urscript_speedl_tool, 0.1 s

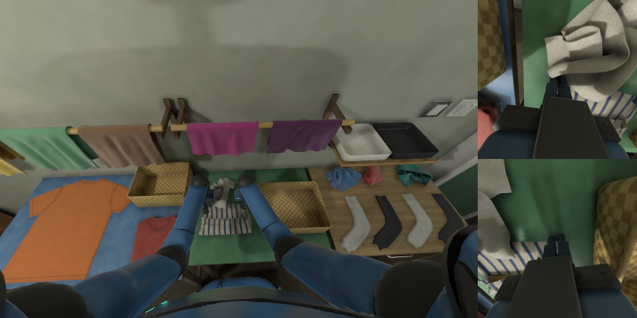R 28 891 413, 0 100 5, 100 0 6, 8. L -164 891 410, 0 100 4, 100 0 5, 7. Base. Head -3 52. Camera 1685, 0 78 62, 100 0 0

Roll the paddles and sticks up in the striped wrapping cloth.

speedl(in_tool([-0.002, -0.010, 0.000, 0.00, 0.00, 0.00]), a=5) # right
rq_move(241) # right
speedl(in_tool([-0.003, 0.011, 0.000, 0.00, 0.00, 0.00]), a=5) # left
rq_move(243) # left
set_base([0.000, 0.000, 0.00])
set_head([0.00, 0.00])
